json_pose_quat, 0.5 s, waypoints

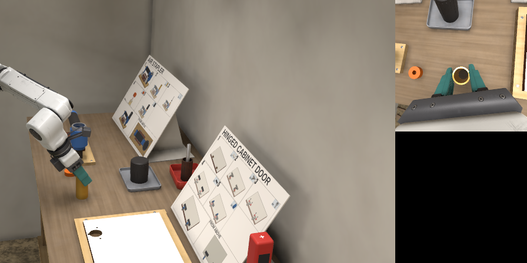R 694 49 66, 52 7 -85, 14 -99 0, 37. Base. Camera 243 -1468 909, 44 81 -39, 89 -45 7
{"arm": {"position": [0.694, 0.049, 0.066], "rotation": [0.018, -0.960, -0.069, -0.270], "gripper": 0.037}, "base": [0.000, 0.000, 0.000]}

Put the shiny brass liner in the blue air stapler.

{"arm": {"position": [0.694, 0.052, 0.098], "gripper": 0.000}}
